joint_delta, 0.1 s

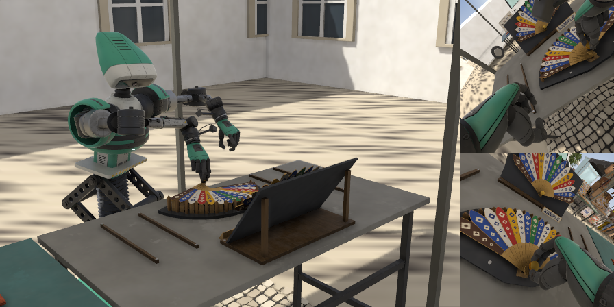R joints 112 25 -105 114 67 -99 128, 469 -52 82, 0 1 -100, 77 -64 -1, 14, tips 15 32 124, 23 61 125, 6 60 124, -10 43 56, -22 42 51. L joints 90 79 -77 132 71 -62 33, 456 202 120, 0 0 -100, -91 41 0, 17, tips 17 -24 107, 17 -69 108, 7 -43 74, -10 -40 66, -21 -39 60. Torso joints 205. Base. Camera 1425 -1797 757, -41 87 -28, 90 43 -1

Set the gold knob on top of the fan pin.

R525431469416610459643486t502514496i499491497m500493497r500500500l500500500 L499500499500500501500500i500500500m500500500l500500500 B500500500
